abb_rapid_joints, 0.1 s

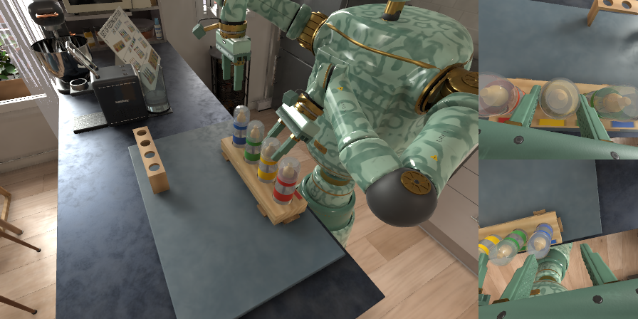R joints 125 42 -98 113 -102 112 -147, 403 -166 252, 0 0 -100, 0 -100 0, 62. L joints 87 22 -81 137 103 -138 149, 390 46 157, 59 -8 -80, -14 -99 -1, 50. Torso joints 350. Base. Camera 693 426 572, -35 -63 -69, -89 45 3
T_ROB_R: MoveAbsJ [125.2,41.8,-98.3,113.2,-102.4,112.0,-146.5], vmax, fine, tool0;
T_ROB_R: g_MoveTo 62.4;
T_ROB_L: MoveAbsJ [86.7,22.4,-81.0,137.0,103.1,-137.8,148.6], vmax, fine, tool0;
T_ROB_L: g_MoveTo 49.8;
Set_torso [350.3];
Set_base [0.0,0.0,0.0];

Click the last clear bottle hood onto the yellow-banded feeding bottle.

T_ROB_R: MoveAbsJ [125.3,41.8,-98.3,113.0,-102.4,112.1,-146.8], vmax, fine, tool0;
T_ROB_L: MoveAbsJ [85.7,22.7,-80.5,136.6,102.8,-137.0,147.2], vmax, fine, tool0;
T_ROB_L: g_MoveTo 39.8;
